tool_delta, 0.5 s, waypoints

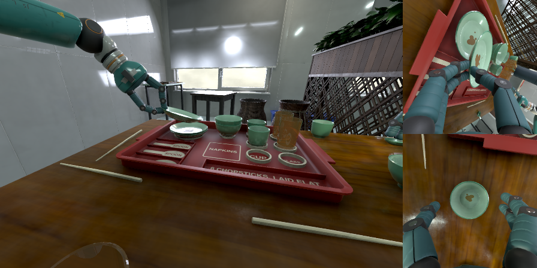R 415 110 243, -25 97 2, 9 0 100, 113, tips 0 -66 145, 12 64 147, -12 64 147. L -123 89 468, 62 76 19, 73 -65 23, 0, tips 0 7 145, 12 -6 145, -12 -6 146. Base. Head 0 21. Camera 957, 0 35 94, 100 0 0

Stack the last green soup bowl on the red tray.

R500500500500500500499t500500500i500500500m500501500 L539523519500507493500t500470479i500523487m500524486 B500500500 E500500
